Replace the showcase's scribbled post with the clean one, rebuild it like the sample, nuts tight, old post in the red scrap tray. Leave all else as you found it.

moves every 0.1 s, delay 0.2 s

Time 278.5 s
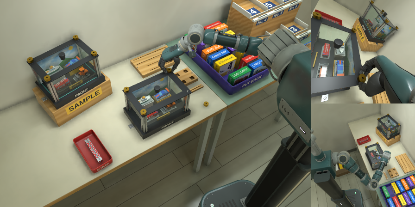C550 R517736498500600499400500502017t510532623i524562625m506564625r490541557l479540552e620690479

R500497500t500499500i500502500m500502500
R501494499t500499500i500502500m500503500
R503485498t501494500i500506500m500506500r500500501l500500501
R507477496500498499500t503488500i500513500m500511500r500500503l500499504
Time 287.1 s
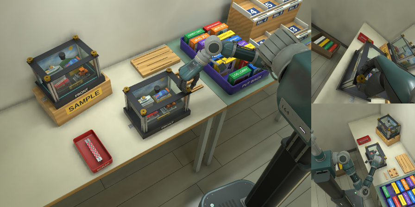C550 R536734466499600500410499456018t515529624i524562626m506562625r490543556l478542551e636697461

R500500499
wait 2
R500500499500501500500t501506499i500496499m500498499
Rt500501500i500499500m500499500
Rt500499500i500501500m500501500
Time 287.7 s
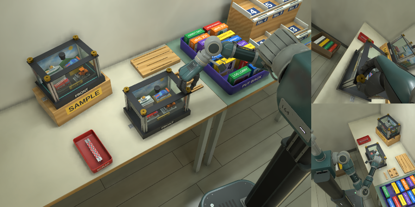C550 R536735466499600500410499456018t515529624i524562626m506562625r490543556l478542551e636697461

Rt500498500i499502500m500502500
Rt500498500i500503500m500503500
Rt500497500i500503500m500503500
R499500502500500499500t500494500i500508500m500507500r500498503l501498502
R497500506t500496500r500499503l501498503
R493500513500500499500i500505500m500505500r500498506l501498506
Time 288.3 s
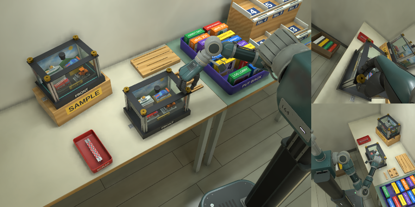C550 R536735467499600500410499456026t515525624i524566626m506566625r490543556l478542551e635697461

R490500518r500500504l500499505
R493499513r500499503l500499503
R497499504r500500502l500500502
Rr500500502l500500502
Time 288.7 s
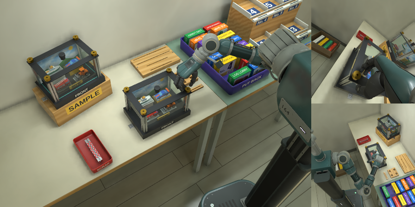C550 R534735473500600500410500456035t515522624i524572626m506572625r490541562l479539557e632697466

Rr500500502
Rr500500502
Rl501500501
R496501495r500499501
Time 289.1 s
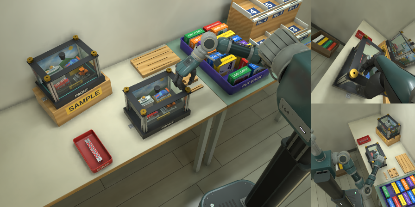C550 R533735473500600500410500456035t515522624i524572626m506572625r490541565l478539559e632697466

R489502489500499500500r500499501
R493501477
R507501462
R525500465
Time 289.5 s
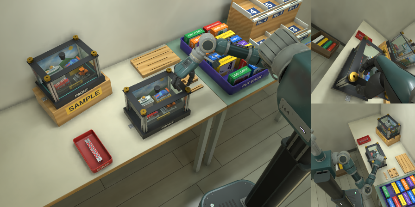C550 R531735469500600500410500455035t515522624i524572626m506572625r490540566l479539560e630698465

R539500482t509505501e536492476
R531499506t507507500
R508500524t502502500
R488501532
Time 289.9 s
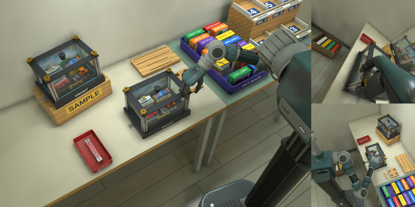C550 R543735462500600500410500456035t515522625i524572626m506572625r490540566l479539560e642696457

R479502537t499500500
R476502524m498489498
R472500500i497491499
R481498473i499496499m500499500
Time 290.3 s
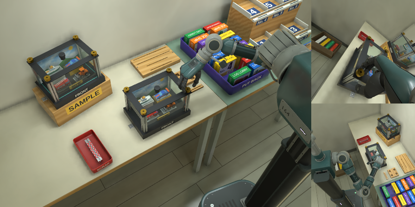C550 R535736474500600499411500455035t515522625i524573626m506572625r490540566l479539560e634695465

R501498456i500499500
R523499463m500501500
R538499482t509504500i500501500
R531500507t507507500
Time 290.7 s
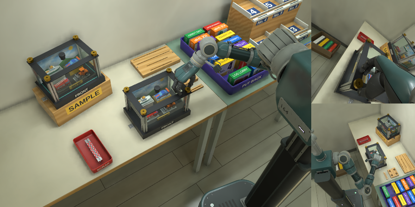C550 R535735462500600500410500455040t510516625i524571626m506571625r490540566l479539560e636697462

R509501525t502502500e503494505
R488501533e484500517
R480501538t499499500e478501521
R478502525m497488498
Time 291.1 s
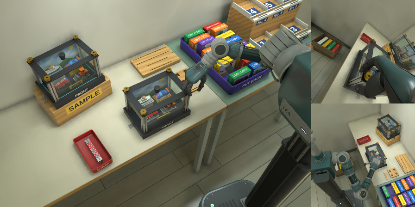C550 R541735467499600499411499455039t516523625i524572625m509582627r490540566l479539560e639694462

R472501500i498491499m499495499
R479498472m500499500
R500497455i500499500
R523499462
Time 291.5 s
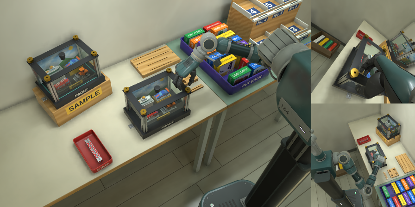C550 R531735470500600499411500455034t515522625i524571625m506570625r490540566l479539560e631696467

R538500482t508505500i500501500m500501500
R531500508t506507499
R509501526t501502500
R488501533
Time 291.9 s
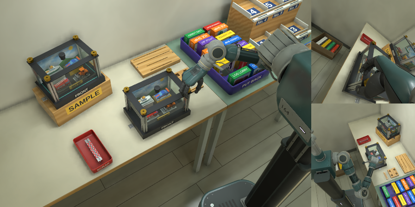C550 R543735462500600500410500456035t515521624i524572625m506571625r490540566l479539560e643693459

R480501538
R477501525m497488498
R472501500i498491499e473510511
R480499472m500499500
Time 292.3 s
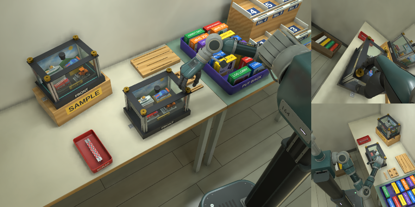C550 R536735474500600499411500455036t515522625i524575626m506572625r490540566l479539560e635693467

R500498455i500499500
R523499462
R538499482m500501500
R531500507t505507499
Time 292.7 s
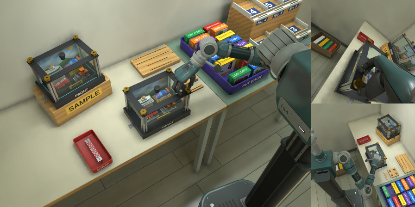C550 R535735462500600500410500455040t511517625i524571625m506571625r490540566l479539560e636695464

R508501525t501502500
R488501533
R480501539t500499500
R477502526m498488498
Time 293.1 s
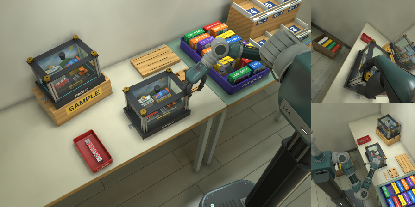C550 R541735467499600499411499455039t515523625i524572625m508582627r490540566l479539560e640692464

R472501500i497491499m500495499
R479498471m500499500
R500498455i500499500m500501500e503510487
R523499463
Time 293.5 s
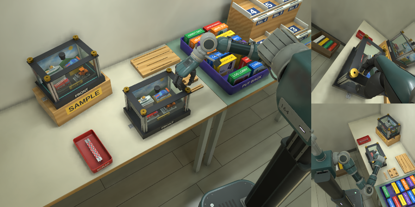C550 R531736470500600499410500455034t515522624i523571625m506570625r490540566l479539560e632694469

R539499482t508505500i500501500
R531500507t506507500
R508501525t501502500
R488501533
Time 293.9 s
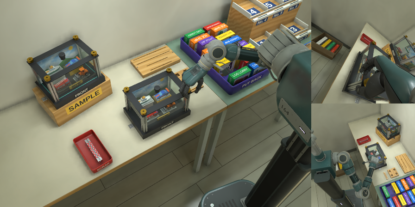C550 R544735463499600500410499456035t516522624i523572625m507572625r490540566l479539560e643691461

R481501538
R478502526i500499500m497489498
R472501500i498491499
R479499471m500499500
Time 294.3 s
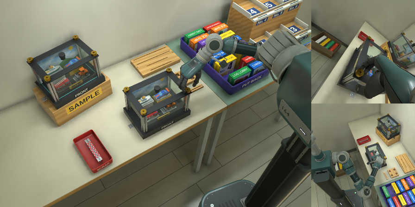C550 R537736474500600499411500455036t515522624i524575625m506572625r490540566l479539560e636691469

R500498455i500499500
R523499463
R538499482t508505500m500501500
R531499507t506506500e525494482
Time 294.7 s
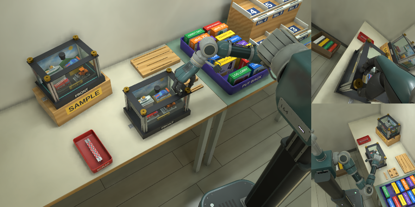C550 R537735461500600500410500455037t513519624i524571625m506571625r490540566l479539560e637693466

R508500525t501502500e499507492
R488501533e481510507
R480502538t499500500e477504518
R479502526m497488498e478502518
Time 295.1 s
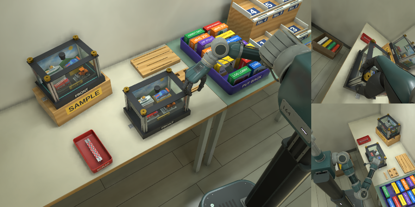C550 R541735467499600499411499455039t516522624i524572625m508581627r490540566l479539560e640693462

R476501502m499495499e477507512
R483498474m500499500
R502498457
R521499462
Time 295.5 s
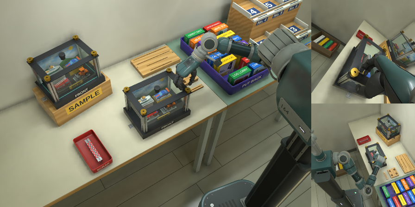C550 R532736470500600499410500455034t515522624i524571625m506570625r490540566l479539560e632696467

R531500480
R522500505t503503500
R503501523t501501500
R487501532
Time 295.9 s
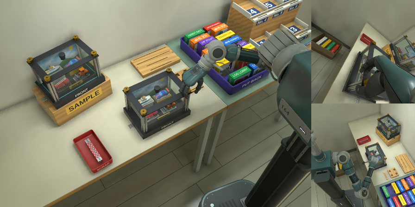C550 R542735463500600500410500456034t515522624i524571625m506572625r490540566l479539560e642694460

R482501536
R483500527m499493499
R486500509m500498500
R489499495
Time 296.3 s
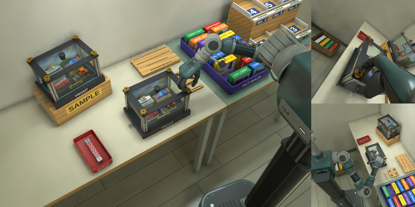C550 R535736475500600499410500455034t515522624i524572625m506571625r490540566l479539560e635693468

Rm500501500
hold
hold
hold
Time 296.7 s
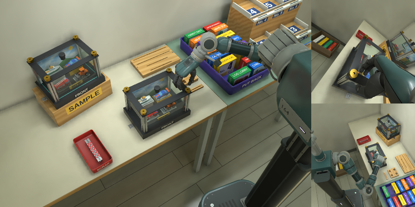C550 R533735473500600500410500456034t515522624i524571625m506572625r490540566l479539560e633694469

R495500494
R493499485
R502499470
R516500460e518505479
R528500472
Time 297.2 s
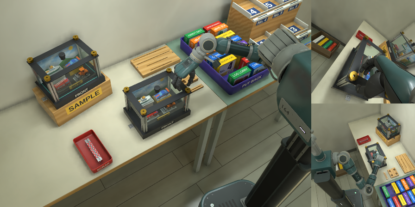C550 R532735469500600500410500456034t515522624i524571625m506572625r490540566l479539560e633695468

R530500491t506506500
R514500514500501499500t501502500
R494501527
R483501534
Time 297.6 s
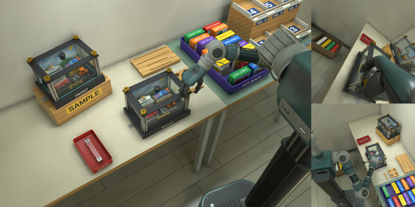C550 R542735461500600500410500456034t515522625i524571625m506572625r490540566l479539560e642693461

R481501533m499494499
R480500513
R481499487m500499500
R495499465
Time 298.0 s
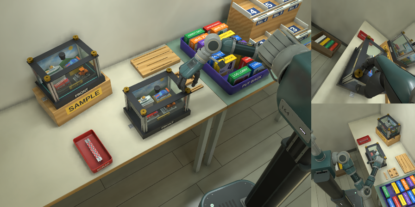C550 R536736474501600500410500456035t515522625i524572625m506572625r490540566l479539560e634693469

R513499457
R528499471
R530499491t506506500
R514500515t502501500
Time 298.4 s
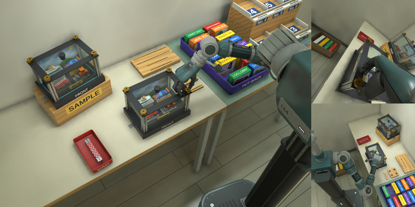C550 R536735461501600500410501456037t512519625i524571625m506571625r490540566l479539560e638694464

R494501528e491499511
R483501533
R480501535t499500500
R479500515m499495499
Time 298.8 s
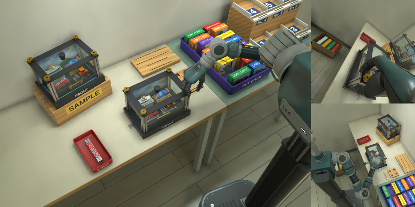C550 R540735467500600500410500456038t516522625i524572625m508578627r490540566l479539560e638692466

R480499488m500499500
R495499464
R514499457
R528499471
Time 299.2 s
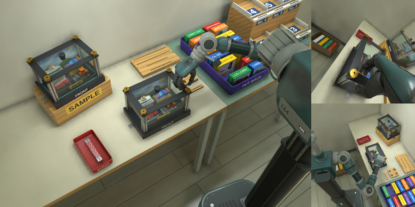C550 R532735470501600500410501456034t515522625i524571625m506571626r490540566l479539560e633694469

R529499491t507505499
R514501515t502502499
R494501528t501500500
R483501533
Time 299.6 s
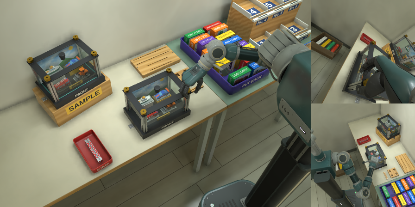C550 R542735461500600500410501456034t515522624i524571625m506571626r490540566l479539560e642691463

R481501535m498494498
R484500520m499496498
R488499499500498500500m500499500
R499499479500485501500
